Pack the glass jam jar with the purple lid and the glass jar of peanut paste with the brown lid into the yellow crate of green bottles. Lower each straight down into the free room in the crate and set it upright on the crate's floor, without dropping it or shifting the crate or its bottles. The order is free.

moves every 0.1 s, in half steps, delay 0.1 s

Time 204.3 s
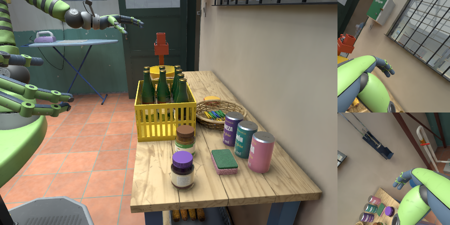C526 R448527343562538568561531427118t515472641i523610644m506610644e305474332 L460522510588535468461515409118t515527641i523390644m506390644e315471512

hold
R512504508494498498500
R532510519487496494500t500501500
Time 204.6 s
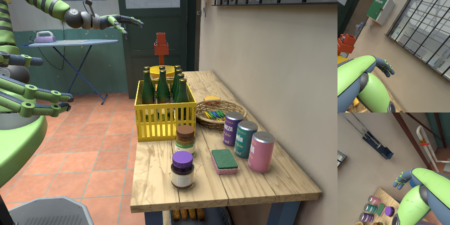C526 R448527343562538568561530427118t515472641i523610644m506610644e305474332 L460522510588535468461515409118t515527641i523390644m506390644e315470512

R554518535476492490500t500506502i500494500m500494500
R570524542467490485500t500511502i500488500m500488500 L500498500
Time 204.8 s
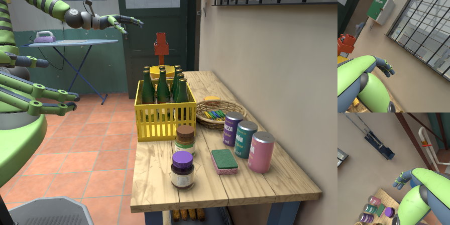C526 R452529345562541567563524426118t515475642i523608644m506609644e310473330 L460522510588535468461515409118t515527641i523390644m506390644e315470512

R577528547461486483500t500511504i500488500m500488500
R577530547459486482500t500506501i500490500m500490500
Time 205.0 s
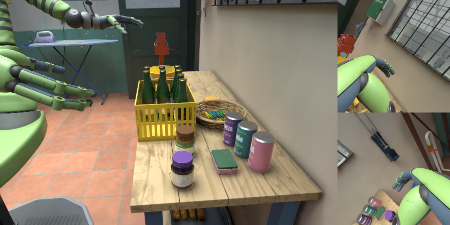C526 R459532349562546564567513427102t515482644i523599644m506599644e317472328 L461522510588535468461515409118t515527641i523390644m506390644e315470512

R573530545459486484500t500502499i500495500m500495500
R569532546458488486500t500501500i500497500m500497500
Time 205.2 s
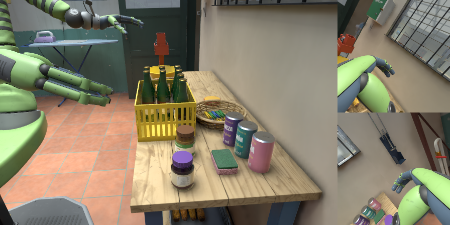C526 R465535353561550561571501429094t515485644i523594644m506595644e326471326 L461522510588535468461515409118t515527641i523390644m506390644e315470512

R567532545457488490500t500500499
R568534544458488492500t500501501
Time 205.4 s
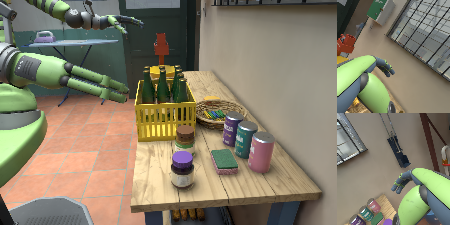C526 R471538356561556557573489432094t515485644i523594644m506594644e334469327 L461522510588535468461515409118t515527641i523390644m506390644e315470512

R566536543458488494500t500503500
R566538543457488496500t500506502i500497500m500498500
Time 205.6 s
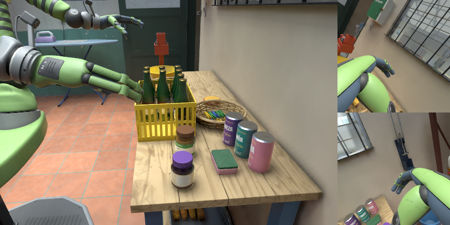C526 R477541360559562551575480437094t515484645i523594644m506594644e343469328 L461522510588535468461515409118t515527641i523390644m506390644e315470512

R565540545456490498500t500502501i500499500m500499500
R565544545455492502500t500501499
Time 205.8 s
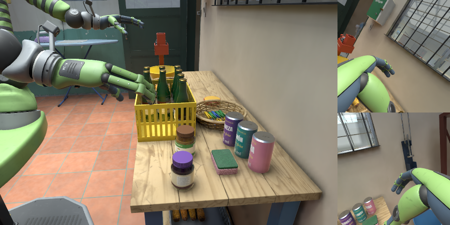C526 R483545363558568545577472443088t515489646i523592644m506593644e351469328 L461522510588535468461515409118t515527641i523390644m506390644e315470512

R565548545454494506500t500499497i500502500m500501500
R563552544455494508500t500501497
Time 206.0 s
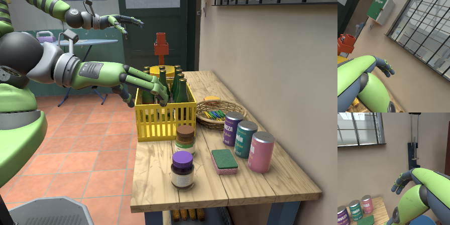C526 R489550366556574536579466449091t515487644i523593644m506593644e360471329 L461522510588535468461515409118t515527641i523390644m506390644e315470512

R562556542456496513500i500501500
R560562541457498515500
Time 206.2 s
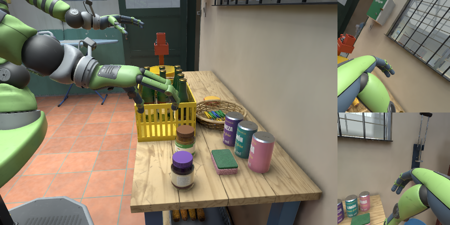C526 R494555370553580527581462455091t515488643i523593644m506594644e369473330 L461522510588535468461515409118t515527641i523390644m506390644e315470512

R556570540458500518500
R553576538460502520500
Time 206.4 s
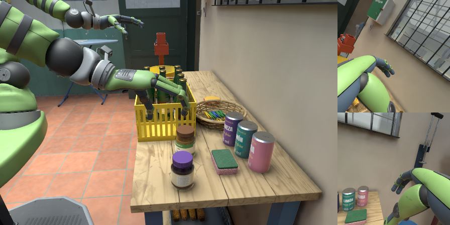C526 R499561372549586517583461460090t515488643i523593644m506594644e378475333 L461522510588535468461515409118t515527641i523390644m506390644e315470512

R548586535461504523500
R541592530462506525500
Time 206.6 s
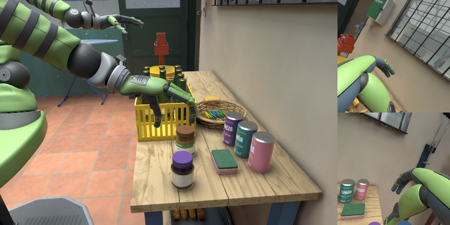C526 R504568375543590506585462463090t515488643i523593644m506594644e387478338 L461522510588535468461515409118t515527641i523390644m506390644e315470512

R530590525467506523500
R520578515475506519500
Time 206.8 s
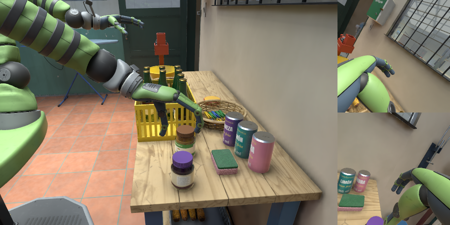C526 R506577377535593495587465466090t515488643i523593644m506594644e396482343 L461522510588535468461515409118t515527641i523390644m506390644e315471512

R510554508485504512500
hold
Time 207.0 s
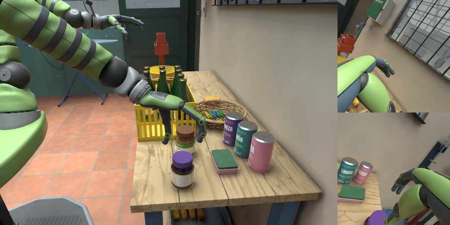C526 R508583377531595489588468466090t515488643i523593644m506594644e401485347 L461522510588535468461515409118t515527641i523390644m506390644e315471512

hold
hold
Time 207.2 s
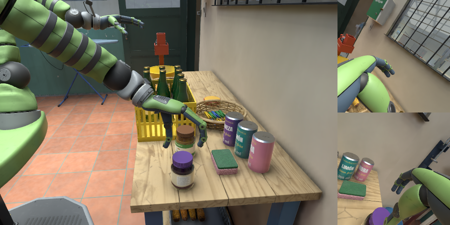C526 R508584378530595489588468466090t515488643i523593644m506594644e402485347 L461522510588535468461515409118t515527641i523390644m506390644e314471512

R498498499
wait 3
R498496499
hold
hold
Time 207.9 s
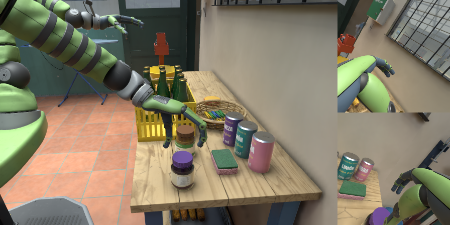C526 R508584378530595489588468466090t515488643i523593644m506594644e402485347 L461522510588535468461515409118t515527641i523390644m506390644e315471512

hold
R498502499t500502500m500499500
R496520499m500499500
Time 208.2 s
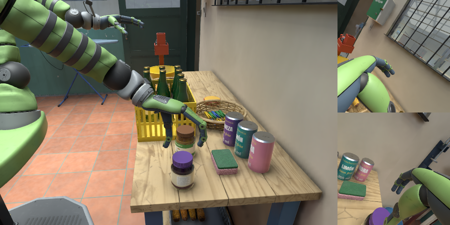C526 R508584378530595489588468466090t515488643i523593644m506594644e402485347 L461522510588535468461515409118t515527641i523390644m506390644e315471512

R494544498498500499500t500507502i500495500m500498500
R494564498t500503501i500498500m500498500
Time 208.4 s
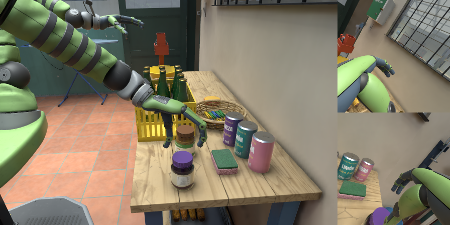C526 R507586378530595489588468466088t515490643i523593644m506593644e403486347 L461522510588535468461515409118t515527641i523390644m506390644e315471512

R494570498t500505501i500495500m500495500
R496562499t500504501i500495500m500495500
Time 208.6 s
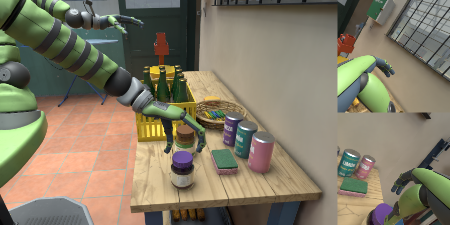C526 R507592377530595488588467466083t515493644i523590644m506591644e406489348 L461522510588535468461515409118t515527641i523390644m506390644e315471512

R498548499i500495500m500495500
R498528499t500504501m500499500
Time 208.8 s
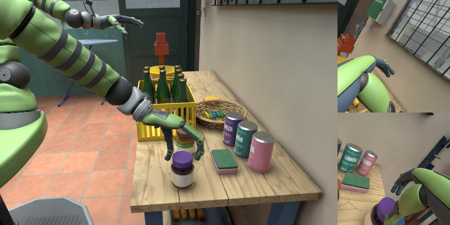C526 R507597377530595488588467466076t516496644i523587644m506588644e408491349 L461522510588535468461515409118t515527641i523390644m506390644e315471512

Rt500506502i500497500m500499500
Rt500508502i500496500m500498500
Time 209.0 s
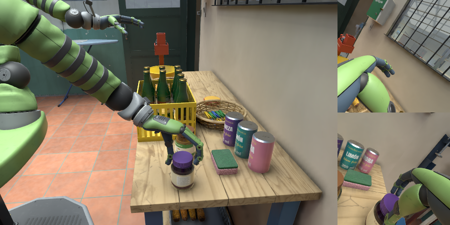C526 R507600377530595488588467466074t516497645i523585644m506587644e409492349 L461522510588535468461515409118t515527641i523390644m506390644e315471512

Rt500508501i500495499m500497499
Rt499497498i500501500m500499500
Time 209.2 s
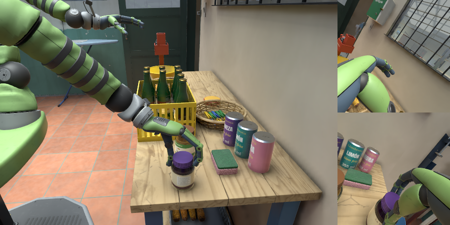C526 R507600377530595488588467466068t516501646i523583644m506585644e409492349 L461522510588535468461515409118t515527641i523390644m506390644e315471512

Rt499494498
Ri500502500
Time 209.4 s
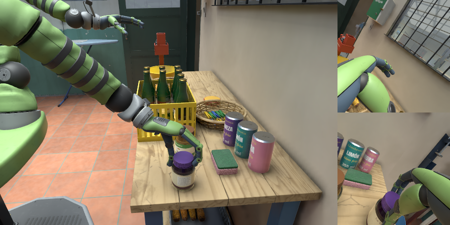C526 R507600377530595488588467466070t515499645i523583644m506585643e409492349 L461522510588535468461515409118t515527641i523390644m506390644e315471512

Rt500496499
Rt500499500i500495500m500495500
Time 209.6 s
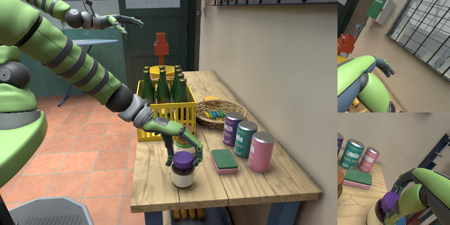C526 R507600377530595488588467466073t515496644i523585644m506585644e409492349 L461522510588535468461515409118t515527641i523390644m506390644e315471512

Ri500491500m500489500
Rt500503501i500499500m500499500
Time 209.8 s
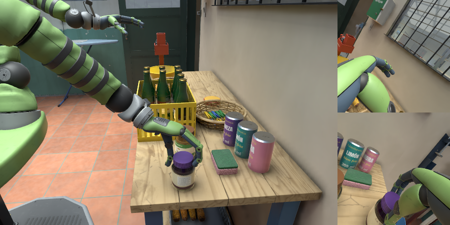C526 R507600377530595488588467466069t515496644i523580644m506580644e409492349 L461522510588535468461515409118t515527641i523390644m506390644e315471512

Rt500512502i499496499m500500499
Rt500521504i499490498m500498498
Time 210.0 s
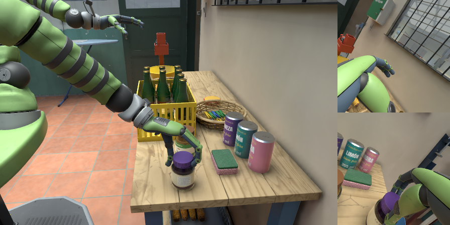C526 R507600377530595488588467466067t515499645i523581644m506581644e409492349 L461522510588535468461515409118t515527641i523390644m506390644e315471512

Rt501526504i499484497m500493498
R500490500i499483497
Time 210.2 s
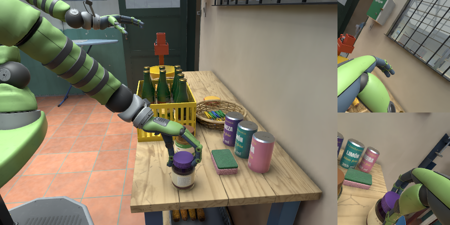C526 R507600377530595488588467466062t514504646i523581644m506581643e409492349 L461522510588535468461515409118t515527641i523390644m506390644e315471512

R500472500t501524502i498480496m500489498
R498446499
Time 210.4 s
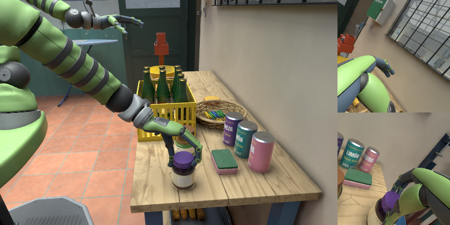C526 R507599377530595488588468466061t515504647i523580644m506580643e409491349 L461522510588535468461515409118t515527641i523390644m506390644e314471512

R498418499
R497392503501496498500e451462482
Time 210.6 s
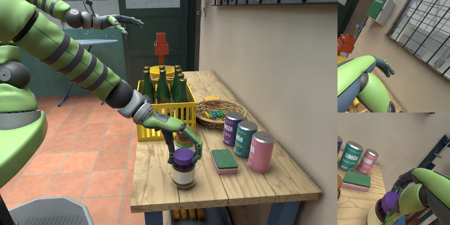C526 R507593377530595488588468466061t514503646i523580644m506580644e406489348 L461522510588535468461515409118t515527641i523390644m506390644e314471512

R494376511500492500500
R489370526500488500500
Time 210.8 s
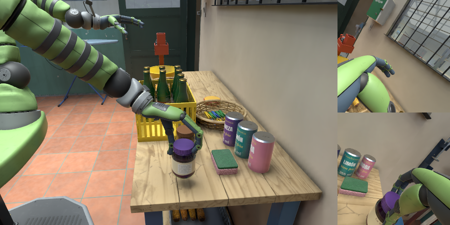C526 R507584378531594489589467468061t514503646i523580644m506580644e401485347 L461522510588535468461515409118t515527641i523390644m506390644e314471512

R485374546500484500500
R479386571501480498500
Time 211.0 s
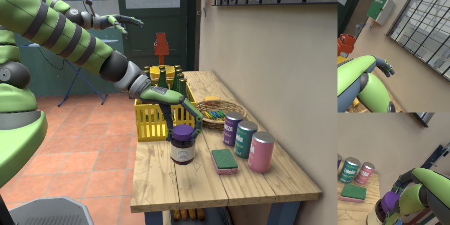C526 R506573381531595490590468472061t514503646i523580644m506580644e396481346 L461522510588535468461515409118t515527641i523390644m506390644e314471512

R473402588500478500500
R468420603500476500500
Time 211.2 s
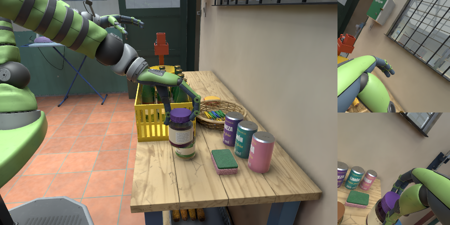C526 R504564388532594492592467478061t514503646i523580644m506580644e392479346 L461522510588535468461515409118t515527641i523390644m506390644e314471512

R466436615500476500500
R464450621500476500500
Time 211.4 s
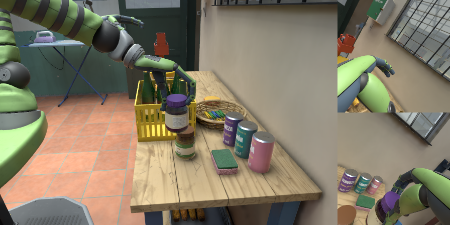C526 R502558398532595494593467484061t514503646i523580644m506580644e390478348 L461522510588535468461515409118t515527641i523390644m506390644e315471512

R463464625500474500500
R464474627500474500500
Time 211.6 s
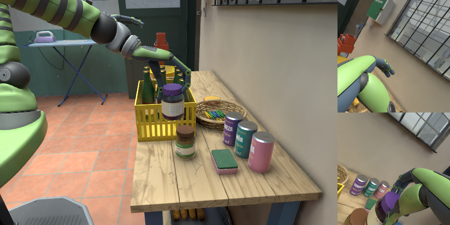C526 R499555409532595496594468491061t514503646i523580644m506580644e390477350 L461522510588535468461515409118t515527641i523390644m506390644e315471512

R464480627503474499500t503523502m500491498
R464486629503476499500
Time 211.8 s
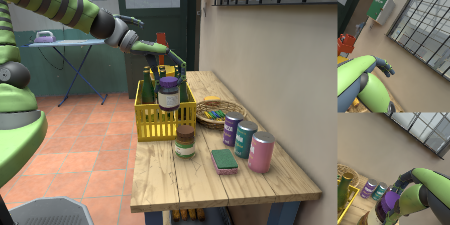C526 R496554420532595499595468499061t514503646i523580644m506580644e391477354 L461522510588535468461515409118t515527641i523390644m506390644e315471512

R462490628501476498500
R462494628500478500500
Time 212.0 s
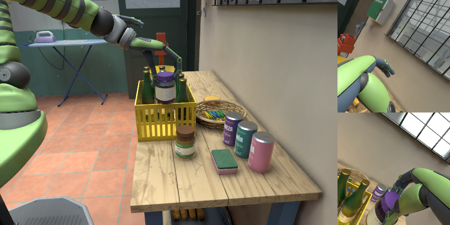C526 R493553432533595502594467505062t515503646i523580644m506580644e393478357 L461522510588535468461515409118t515527641i523390644m506390644e315471512

R462498628500478500500
R463500625502482501500
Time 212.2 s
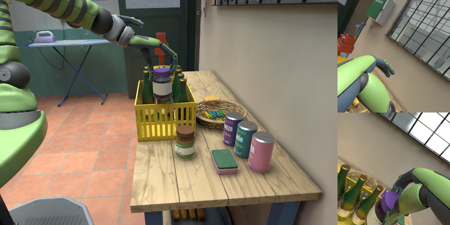C526 R490553443532595504594468511062t516503646i523580644m506579644e395479362 L461522510588535468461515409118t515527641i523390644m506390644e315471512

R465500617501484498500
R470498604501488498500
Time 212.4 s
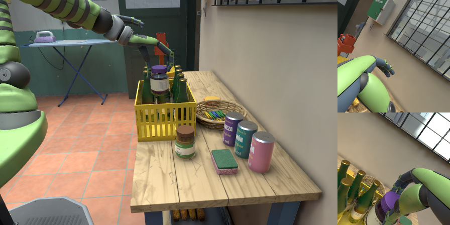C526 R487554454532595505593468516062t516503646i523580644m506580644e396481367 L461522510588535468461515409118t515527641i523390644m506390644e315471512

R475498582
R481496557t500523502
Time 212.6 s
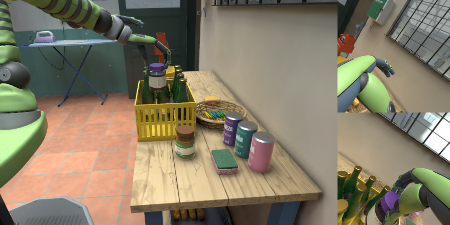C526 R485554462532594506593467519062t516503646i523580644m506579644e398482372 L461522510588535468461515409118t515527641i523390644m506390644e315471512

R488496530
hold
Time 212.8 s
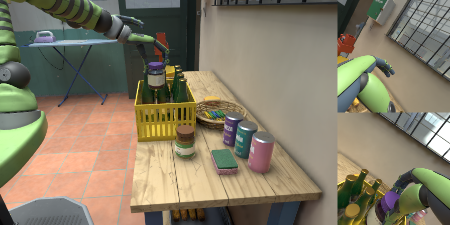C526 R484554466532594506593467519062t515503646i523580644m506580644e398483375 L461522510588535468461515409118t515527641i523390644m506390644e315471512

R498494499502500501500
hold
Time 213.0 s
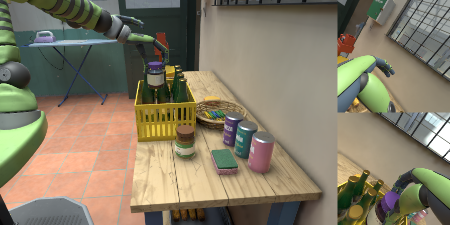C526 R484554466532594506593467519062t514503646i523580644m506580644e398483375 L461522510588535468461515409118t515527641i523390644m506390644e315471512

hold
R497496497
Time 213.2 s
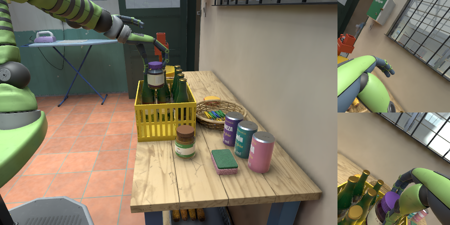C526 R484554466532595507593468519062t514503646i523580644m506580644e399483375 L461522510588535468461515409118t515527641i523390644m506390644e314471512

R495504496
R491520495499500497500
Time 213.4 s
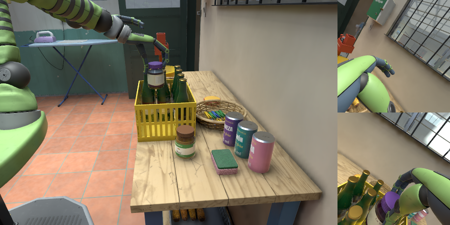C526 R484554466532595507593468519062t514503646i523580644m506580644e398483375 L461522510588535468461515409118t515527641i523390644m506390644e314471512

R491542497
R492568497
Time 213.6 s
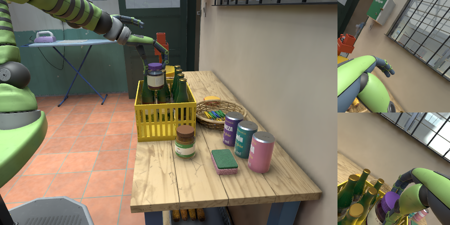C526 R483557466532594506592467519062t514503646i523580644m506580644e399483375 L461522510588535468461515409118t515527641i523390644m506390644e315471512

R494586498
R497596497
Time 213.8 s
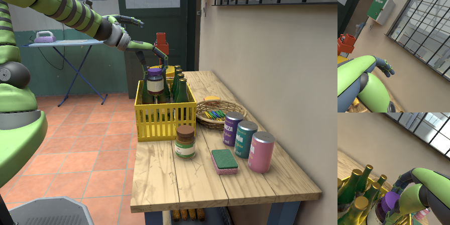C526 R483565466533594506592467519062t514503646i523580644m506580644e400485377 L461522510588535468461515409118t515527641i523390644m506390644e315471512

R497598497
R497598497
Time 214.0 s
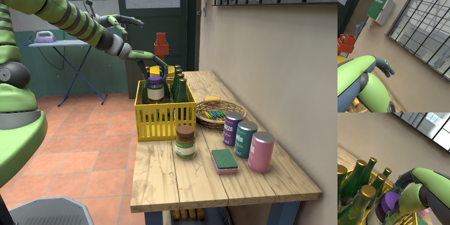C526 R483573466533594506592467519062t514503646i523580644m506580644e403487379 L461522510588535468461515409118t515527641i523390644m506390644e315471512

R499596497e537538523
R499594497
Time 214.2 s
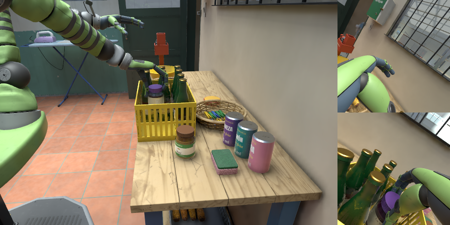C526 R483582466533594506592467519062t514503646i523580644m506580644e406490381 L461522510588535468461515409118t515527641i523390644m506390644e315471512

R496584499
R496570499
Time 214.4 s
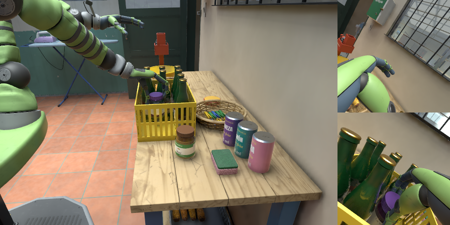C526 R483590466533594506592467519062t514503646i523580644m506580644e409493383 L461522510588535468461515409118t515527641i523390644m506390644e314471512

R497550497
R499534497
